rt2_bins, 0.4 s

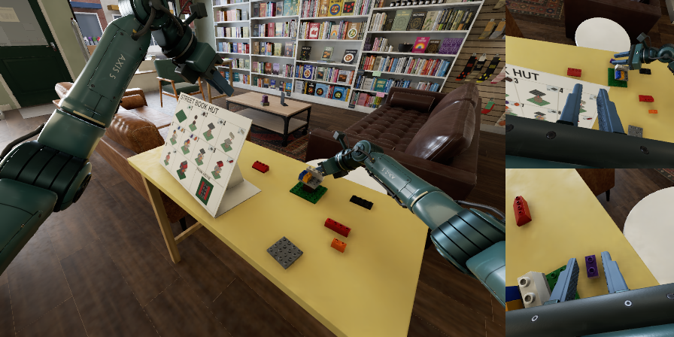R 749 -216 35, 60 42 -68, 56 -83 -2, 33. L 639 85 342, 50 -50 -71, -72 -70 -1, 22. Base. Camera 117 2 453, 84 2 -55, 3 -100 0

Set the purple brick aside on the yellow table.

0 129 129 119 125 124 125 178 128 128 128 128 128 128 203 128 128 128
